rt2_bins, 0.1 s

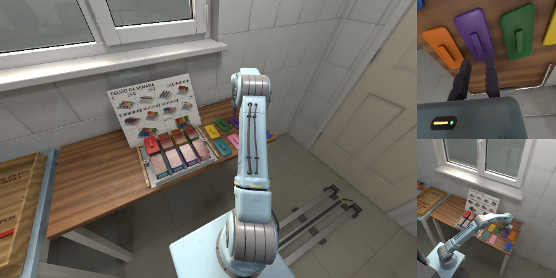R 614 -343 89, 0 1 -100, 6 100 1, 26. Base. Camera 11 147 660, 61 -32 -72, -46 -89 0

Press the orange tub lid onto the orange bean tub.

0 128 110 125 129 129 127 164 128 128 128
